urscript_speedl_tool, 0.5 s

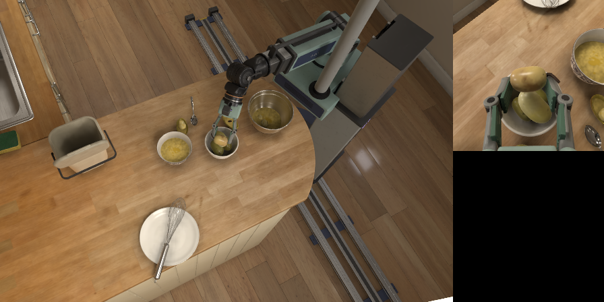R 88 1181 595, -20 71 -68, -96 0 29, 47. Base. Camera 1306, 8 91 42, 100 -9 0

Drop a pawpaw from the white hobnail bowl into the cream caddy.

speedl(in_tool([0.061, 0.134, 0.009, -0.03, -0.02, 0.02]), a=5)
rq_move(131)
set_base([0.000, 0.000, 0.000])
